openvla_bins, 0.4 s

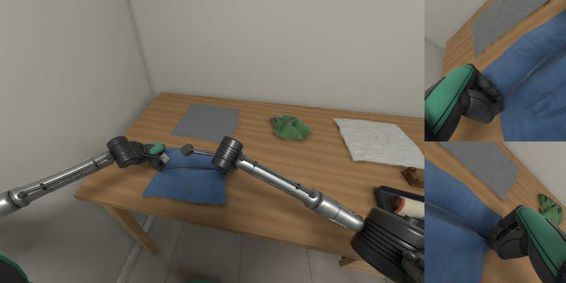R 39 96 591, 0 72 69, 19 -68 71, 0, tips 15 42 123, 21 54 126, 3 51 125, -13 47 122, -28 49 110. L -188 90 639, 1 69 72, -19 71 -68, 0, tips 15 -32 124, 21 -45 124, 4 -45 124, -12 -47 122, -28 -50 110. Base. Head 7 41. Camera 1385, -1 -72 -70

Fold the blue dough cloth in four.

128 125 125 128 128 128 0 128 128 128 128 128 128 128 128 128 128 128 128 128 128 128 127 118 120 128 128 128 0 128 127 127 128 128 128 128 128 128 128 128 128 128 128 128 128 128 128 128 128
